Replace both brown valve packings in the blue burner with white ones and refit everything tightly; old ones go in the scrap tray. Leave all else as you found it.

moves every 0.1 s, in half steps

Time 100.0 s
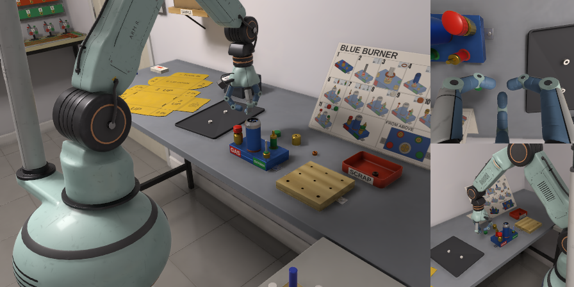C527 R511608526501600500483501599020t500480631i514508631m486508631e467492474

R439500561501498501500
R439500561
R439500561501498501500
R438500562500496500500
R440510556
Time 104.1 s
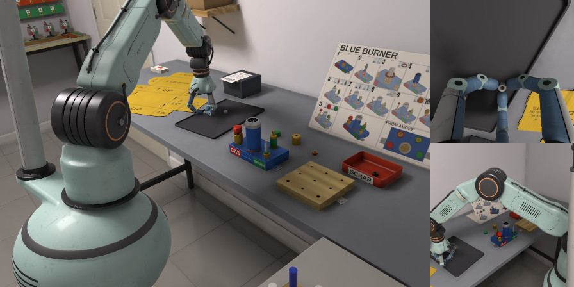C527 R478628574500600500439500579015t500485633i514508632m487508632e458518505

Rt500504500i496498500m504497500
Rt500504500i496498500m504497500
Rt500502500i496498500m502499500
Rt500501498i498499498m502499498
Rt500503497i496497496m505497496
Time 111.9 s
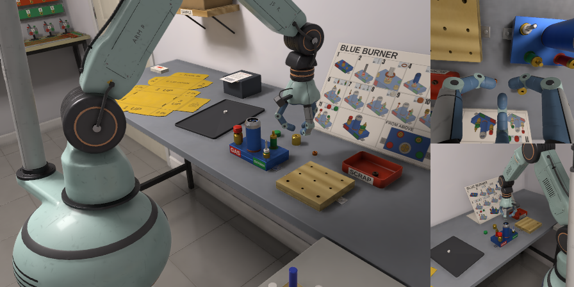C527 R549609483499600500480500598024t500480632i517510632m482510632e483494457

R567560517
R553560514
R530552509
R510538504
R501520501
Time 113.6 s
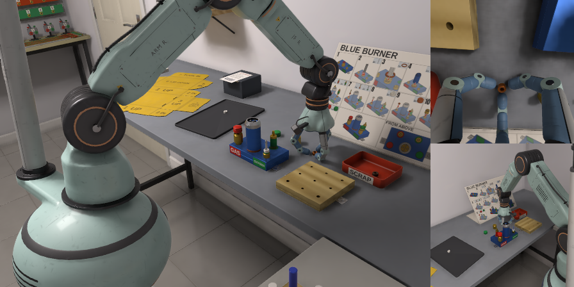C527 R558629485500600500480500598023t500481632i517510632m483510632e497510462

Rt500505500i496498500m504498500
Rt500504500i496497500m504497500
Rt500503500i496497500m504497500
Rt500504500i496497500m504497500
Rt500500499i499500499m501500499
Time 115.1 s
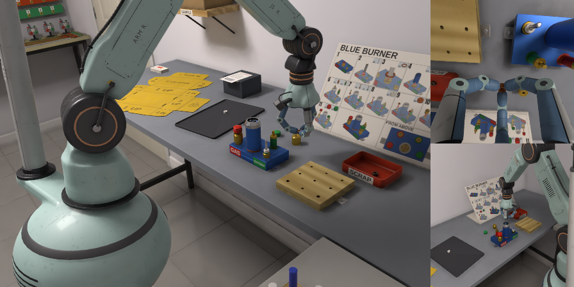C527 R545608481501600500480500598010t500487632i511506632m489506632e481492456

R417438476
R419448478
R425482480
R436518483
R463538489
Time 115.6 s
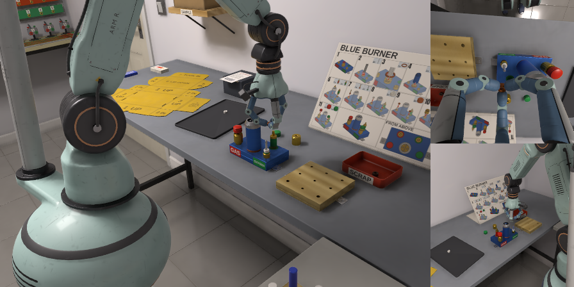C527 R524600475501600500480500598010t500487632i511506632m489506632e464481450

R489540497
R500526500
hold
hold
hold
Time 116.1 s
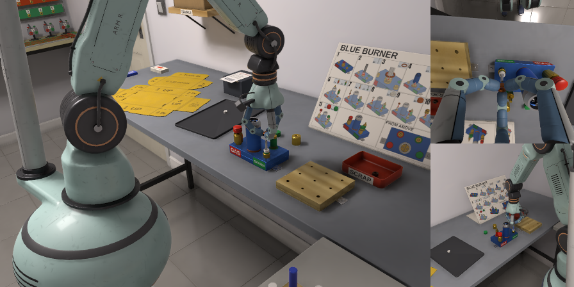C527 R523606475500600500480500598010t500487632i511506632m489506632e467482451

R501508501
R501516501
R501518501
R500516500
R500514500
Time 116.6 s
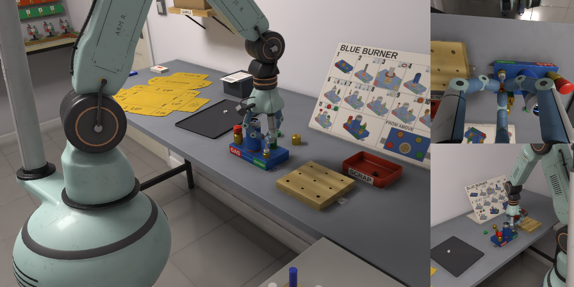C527 R523609475500600500480500598010t500487632i511506632m489506632e469483453

R500516500
R500522500
R499524499
R499524499
R499522499
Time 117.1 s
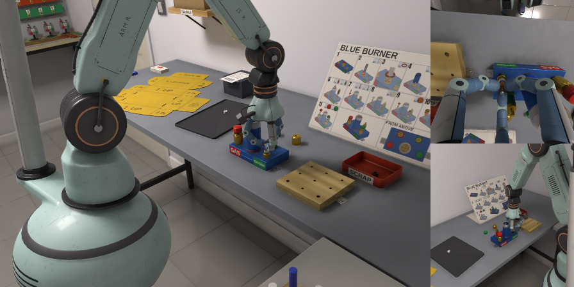C527 R523615475500600500480500598010t500487632i511506632m489506632e472486454

R500514500
hold
hold
R500502500t500505498i494495496m506497497
R500506500t500510494i487492490m512493491
R500508500t500515490i481488483m518489484
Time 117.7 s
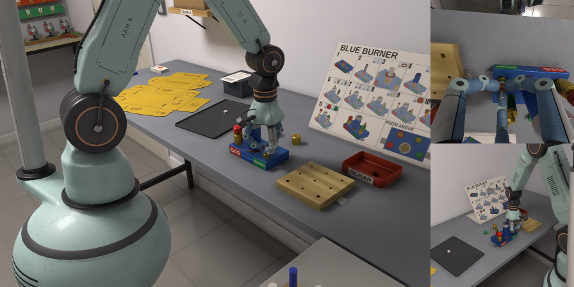C527 R523617475500600500480500598009t500488631i511506632m489506631e473486455

R500508500i481489483m519489484
R500510500
R499512501m518491486
Ri481489485
hold
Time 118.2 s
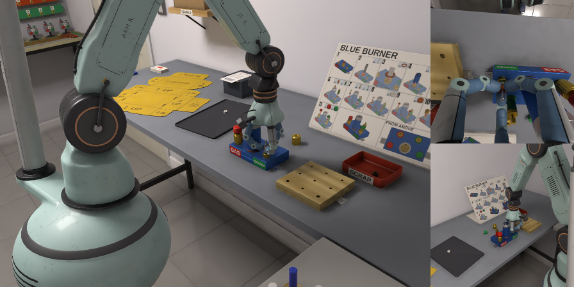C527 R523617475500600500480500598007t500488630i510506630m490504630e474487455

hold
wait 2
Rt500507496i489493493m511496494
Rt500501500i498499500m502499500
Rt500498500i501501500m499501500
Rt500497499i503502500m497502500
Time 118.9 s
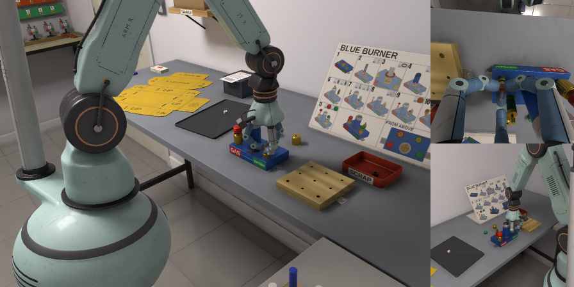C527 R523618475500600500480500598009t500486631i512506631m490504629e474487455

Rt500497499m496503501
R499506499i502501500
Rt500498500
Rt500499500m496503504
R500496500t500501500m496503505
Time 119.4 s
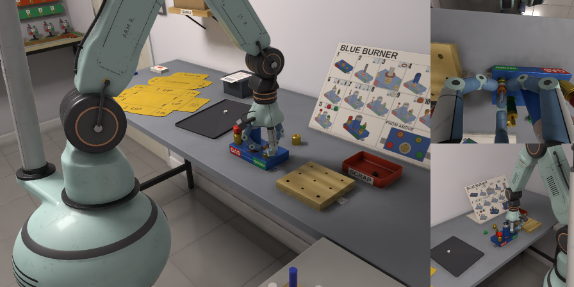C527 R523618475500600500480500598015t500483630i514508630m488505627e474487455

R500482500t500501500m495503505
R500468500500494500500t500500501i501501501m497503503
R500458500500482500500t500498502
R500458500500474500500i502502502
R500458500500470500500t500498501
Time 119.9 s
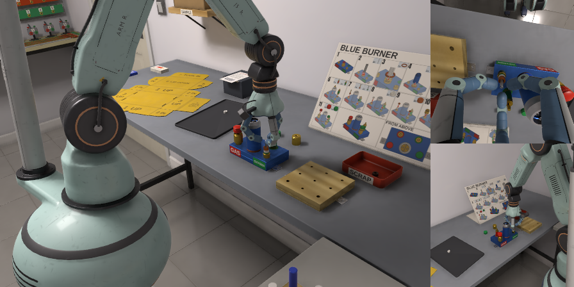C527 R523610475500600500469500595020t500482632i515509631m484509632e469483453

R500462500500468500500m499501500
R501466501500470500500
R501476501500480500500
R500488500499490501500
hold
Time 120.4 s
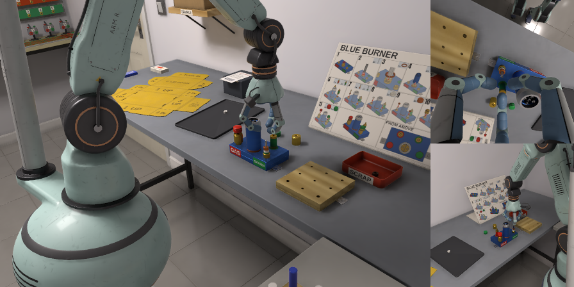C527 R523602475501600500450500586022t500481632i516510632m483509632e464481451

hold
Rt500499501
Rt500493506i506503506m495503506
Rt500475515i522512515m479512515
Rt500458516i536521516m465521516
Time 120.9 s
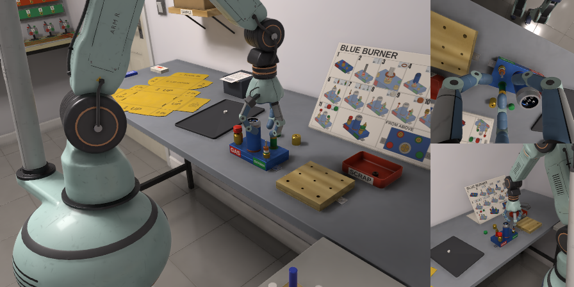C527 R523602475500600500449500586051t500466644i529516643m471516643e465481451

Rt500450508i543525508m457525508
Rt500460500i536521500m464521500
Rt500478497
hold
hold
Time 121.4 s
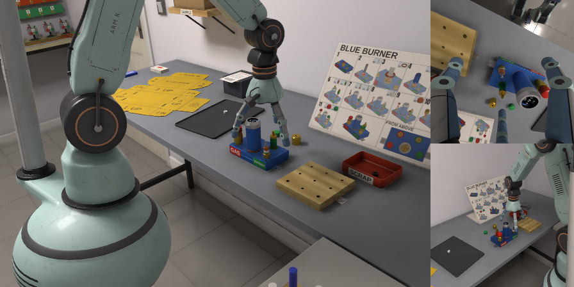C527 R523602475500600500449500586142t500419647i571541647m429541647e465481451

R500494500t500504500i496498500m504498500
R501486501t500515500i490494500m510494500
R504480504t500513500m510494500
R507478507501498499500t500509499i492495499m509495499
R512478511500494500500t500505499i492495499m509495499
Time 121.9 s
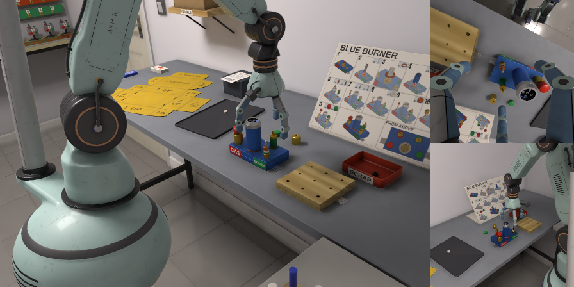C527 R524598476500600500448500586119t500433647i559534647m442534647e463480450

R516478515500492500500i491495500m510495500
R522482524500492500500t500505500i490494500m511494500
R526486528500490500500t500506500i490494500m511494500
R529490531501488501500t500508500i490494500m510494500
R530496532501488501500t500508500i490494500m510494500
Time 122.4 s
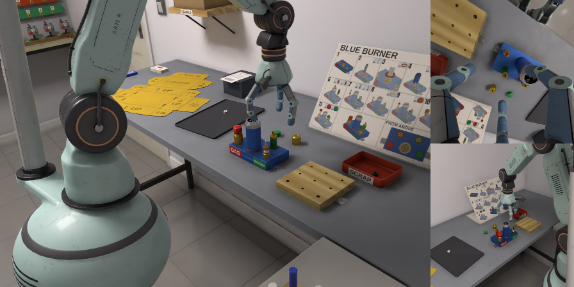C527 R530594483500600500440500580090t500442647i545526647m457525647e466482452

R529498531500488500500t500508500i490494500m510494500
R528500532500488500500t500508500i490494500m510494500
R528502532501488499500t500508500i489494500m510494500
R529504531501488499500t500511500i489494500m510494500
R529502531500488500500t500512500i490494500m506497500
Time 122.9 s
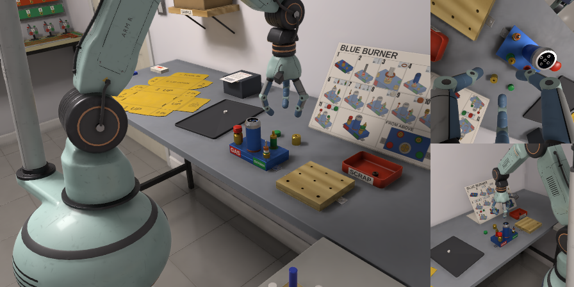C527 R538594492500600500431500573058t500456647i529517647m472516647e472486457

R530502532500488500500t500512500i495497500m504497500
R529506531500488500500t500512500i496498500m503498500
R527510529501488499500t500501499i497498499m503498499
R526516528501490499500t500504498i492495497m509495497
R523522525500490500500t500502500i498499500m501499500
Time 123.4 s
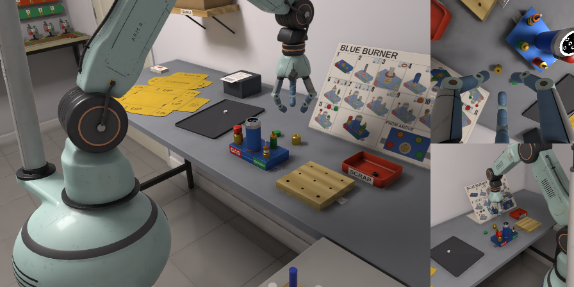C527 R545597500500600500424500565038t500467645i521512645m479512645e479492462

R519528521500492500500t500507499i495497498m505497498
R516532518501494499500t500509498i492496497m507496497
R512536514501496499500t500499501i502501501m499501501
R509538508500496500500t500499501i506504502m495503502
R504536504t500498502m493504503
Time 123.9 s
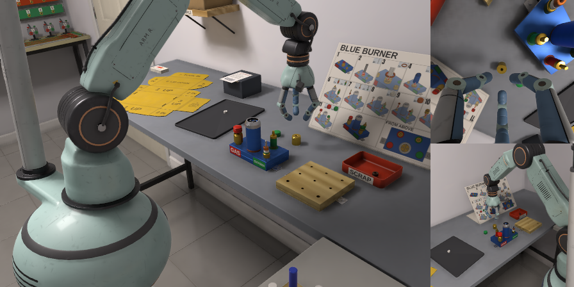C527 R549606504500600500421500561036t500471646i522512646m478512646e484499466

R501536501
R501534501
R500530500
R500524500
R500520500
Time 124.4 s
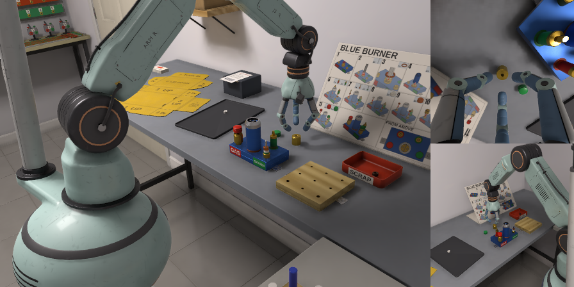C527 R549614504500600500421500561040t500472647i524514646m476514647e487502468

R499516499
R500510500
R500504500
hold
R500500500
hold
R500502500
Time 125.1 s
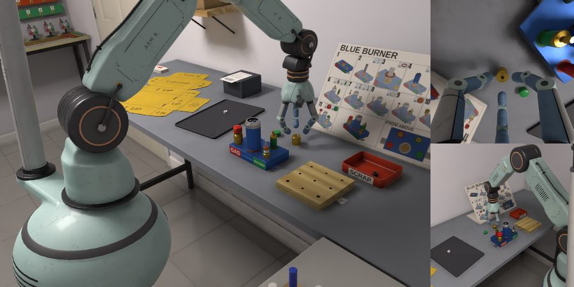C527 R549616504500600500421500561040t500472647i524514646m476514647e488504468

R499514499
R499526499
R499532499
R500530500
R500524500
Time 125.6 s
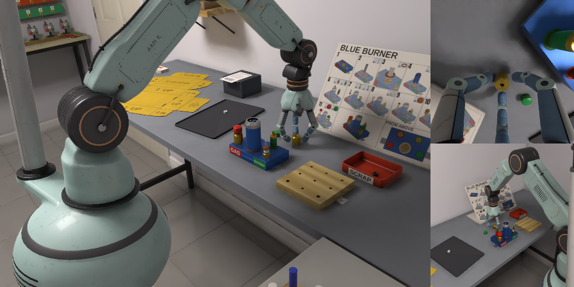C527 R549623504500600500421500561040t500472647i524514646m476514647e490506469

R500516500
R500508500
hold
R500500500
hold
Rt500505500i496498500m504498500
hold
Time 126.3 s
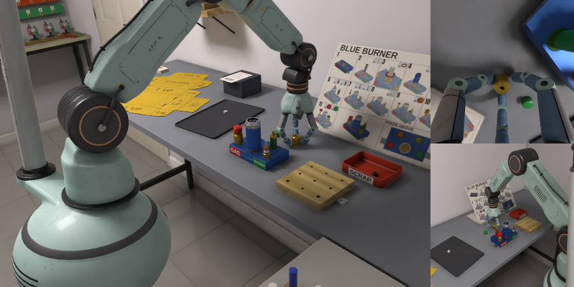C527 R549624504500600500421500561036t500474647i523513646m477513647e491507470

Rt500505500i496498500m505497500
Rt500505500i496498500m505497500
Rt500505500i496498500m505497500
Rt500505500i496498500m505497500
Rt500501500i496497500m501500500
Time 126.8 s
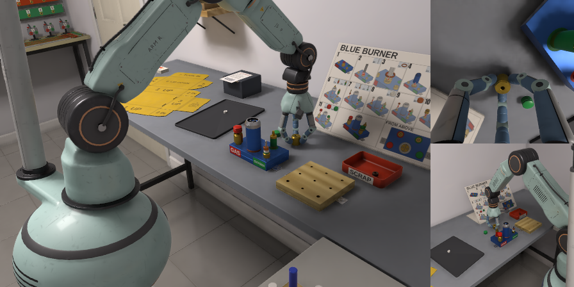C527 R549624504500600500421500561024t500480647i518511647m483510647e491507470

Rt500502499i498498499m503498499
Rt500506497i494496497m507496496
Rt500508497i493496496m509495495
Rt500507497
R500490500
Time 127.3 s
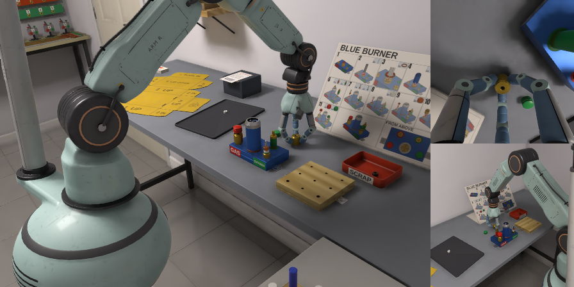C527 R549624504500600500421500561022t500481647i517510646m484509646e491507470

R500478500m508495497
R498456496
R493438490
R474430472
R458434454t500507497i492495496m509495495
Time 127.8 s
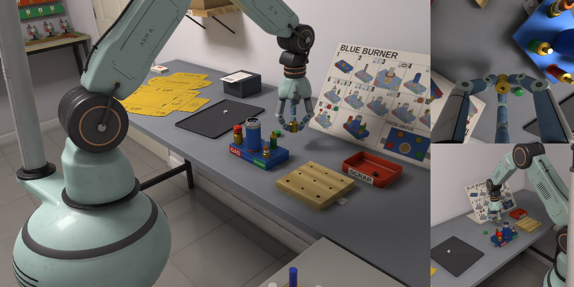C527 R545610499500600500421500561022t500482646i517510646m483509647e485499466

R445444442t500508497i491494496m510494495
R439454436t500509496i490494495m511493494
R438460432
R436464431
R438478435
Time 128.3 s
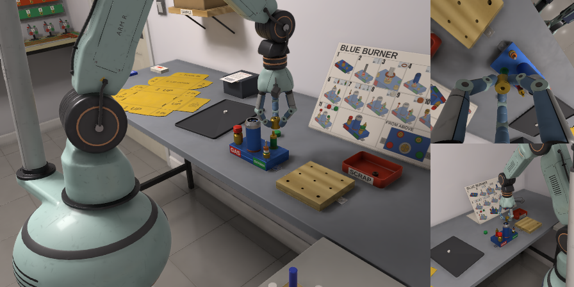C527 R529599482501600500421500561021t500482646i516510646m484509646e469484454

R446492443
R467512465
R487526485
R497522497
R500508500t500507497i493495496m510495495
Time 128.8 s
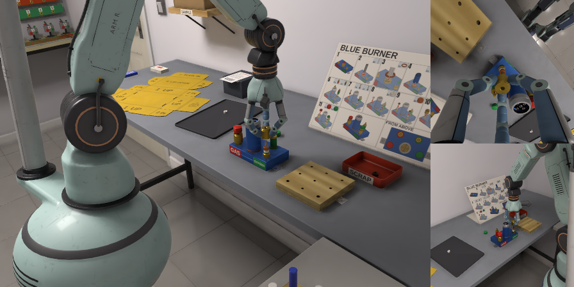C527 R523602475500600500421500561021t500482646i516510646m484509646e464481450

Rt500506497i494495497m508496496
hold
R500502500
R503514500t500506498i494496497
R503528500
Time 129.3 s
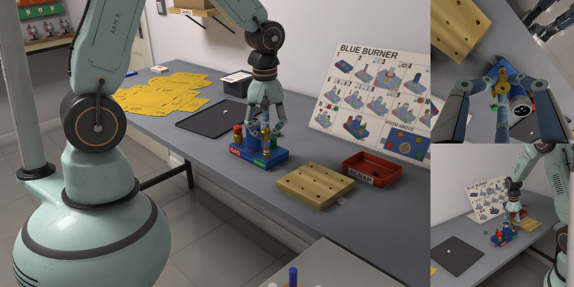C527 R523604475500600500421500561022t500481646i517510646m484509646e465481451

R500534500
R500534500
R500526500
R500518500
R500514500
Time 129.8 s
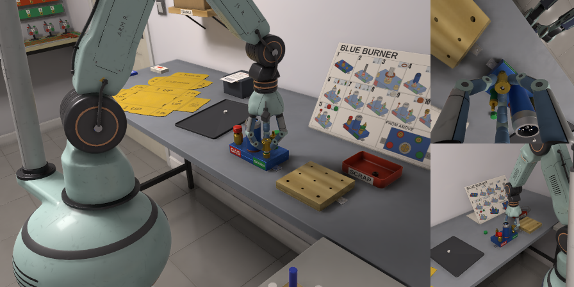C527 R523612475500600500421500561022t500481647i517510646m484509646e470484453

R500514500
R500514500
R500514500
hold
hold
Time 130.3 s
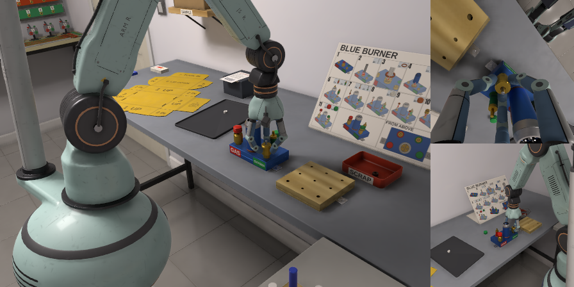C527 R523614475500600500421500561022t500482647i517510646m484509646e472485454

Rt500507497i492495497m508495497
Rt500506497i493496497m507495497
R500502500500502500500m506496497
R500502500500514500500m507495497
R500502500500528500500t500505498m506496497
R500502500500552500500t500506498m507495497
R500502500500574500500i492496497
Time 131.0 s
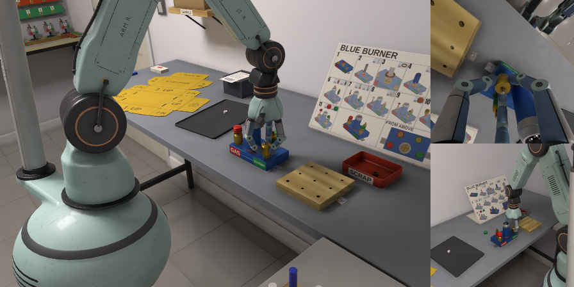C527 R523614475500600500436500577022t500481646i517510646m484509646e472485454

R500502500499584499500t500507497m508495496
R500502500501582501500
R500502497513552510500
R501502496524520518500
R501502496532504519500
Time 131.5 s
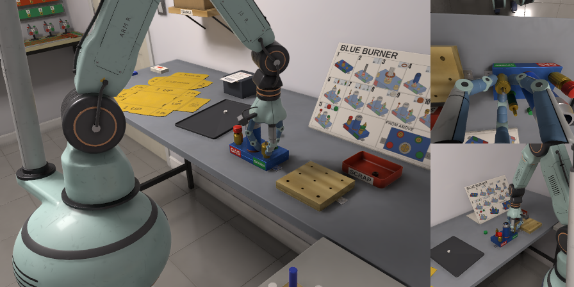C527 R523614475494599509485490598022t500482646i517511646m483509646e474486452

R503502497536500520500
R503502497536500520500
R501502499534500519500
R501502499537500519500t500505498i492494495
R503502500533506521500
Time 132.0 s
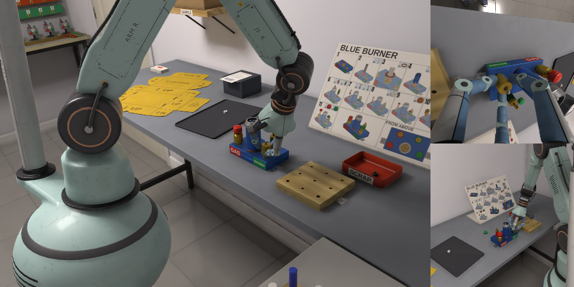C527 R523614474477589539490458590023t500482646i517511647m483509646e484491445

R501502501512538531500
R500502503487570543500
R499502504474586550500i490495495m508496497
R499502504471588550500
R500502503471590550500
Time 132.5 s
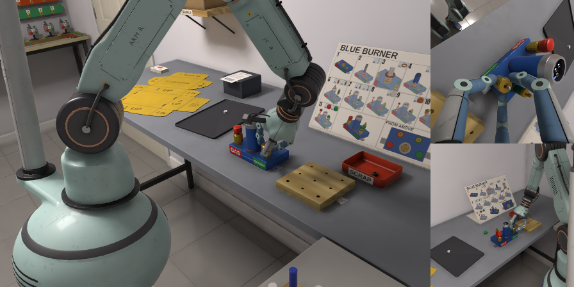C527 R524615474473584547556474579024t500480646i520509647m484510646e488493443

R500500503470590552500t500507498i488497495m506496498
R499500501471590553500
R497502503473590551500
R497502503471588550500t500508497i488499496m506493497
R497502503470588552500
